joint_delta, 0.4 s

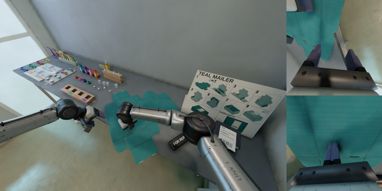R joints 78 2 -93 78 78 -85 39, 520 86 775, 1 -1 -100, 60 -80 1, 0. L joints 96 61 -109 108 98 -51 -111, 530 268 846, 20 -40 -89, -41 79 -45, 70. Torso joints 207. Head 0 47. Camera 243 -1 1357, 68 0 -73, 0 -100 0

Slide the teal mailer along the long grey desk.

R482485489544489504515501 T499 E501500
